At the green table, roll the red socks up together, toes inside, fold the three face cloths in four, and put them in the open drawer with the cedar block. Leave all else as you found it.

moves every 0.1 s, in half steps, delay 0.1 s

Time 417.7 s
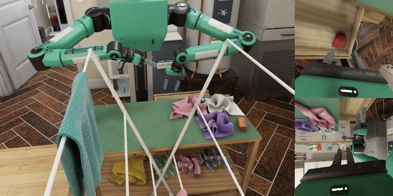C531 R504619524587545519470518594016e364603524 L525672557476597502404476488058e629609573

R491506482468486506500 L506470489503494496500
R493508484471486504500 L507472487503492496497
R493508482471486504500e506486493 L507472485500492498500
R493508482470484506503 L509472486500492498500
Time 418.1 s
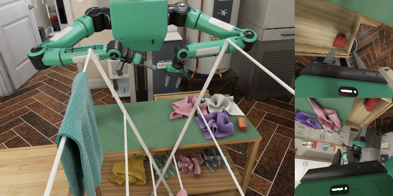C531 R502621520584552517460537584019e365601522 L527666554478597502404478482055e630606572

R495508485470482506500 L509472486503490496500
R495510485473482505500 L509474486503490496500e502480490
R496508481473482505500 L508476483500490498500e502478492
R496508481472482507500 L508476481500488498497
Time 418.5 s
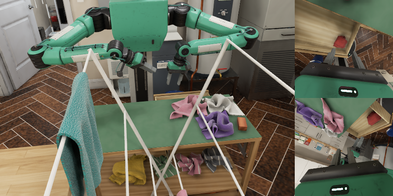C531 R502623516579559515448552567022e366599521 L529661550479598502405481475055e631601571

R497510485474482507500 L512476480503486496500
R495510485474482505504 L515474479503484496500
R495508483474480505500 L515474477503482496500
R497508483474480507504 L516474473503478495500
